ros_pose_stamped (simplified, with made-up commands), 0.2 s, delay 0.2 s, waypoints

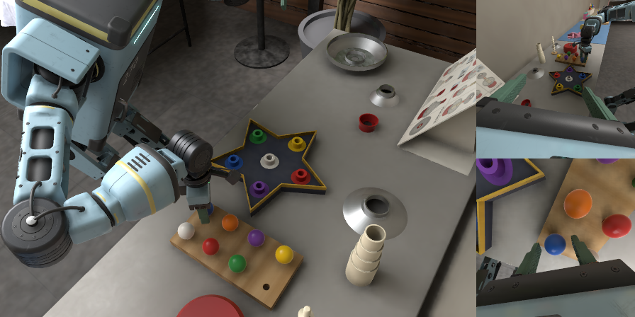R 360 -320 56, 0 -1 -100, 27 -96 1, 60. L 541 197 329, 8 -93 -35, -95 4 -32, 110. Base. Camera 603 -795 838, -19 62 -76, 98 20 -8
right_pose: {position: {x: 0.3599, y: -0.3203, z: 0.0556}, orientation: {x: 0.991, y: 0.137, z: 0.000, w: 0.006}}
right_gripper: {position: 0.0597}
left_pose: {position: {x: 0.5409, y: 0.1969, z: 0.3289}, orientation: {x: 0.501, y: -0.650, z: 0.481, w: 0.309}}
left_gripper: {position: 0.1100}
base: {forward: 0.0000, left: 0.0000, turn_left: 0.000}

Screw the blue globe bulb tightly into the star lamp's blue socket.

right_pose: {position: {x: 0.3604, y: -0.3205, z: 0.0437}, orientation: {x: 0.991, y: 0.136, z: 0.001, w: 0.005}}
left_pose: {position: {x: 0.5409, y: 0.1970, z: 0.3290}, orientation: {x: 0.501, y: -0.650, z: 0.481, w: 0.309}}
base: {forward: -0.0008, left: -0.0002, turn_left: 0.000}
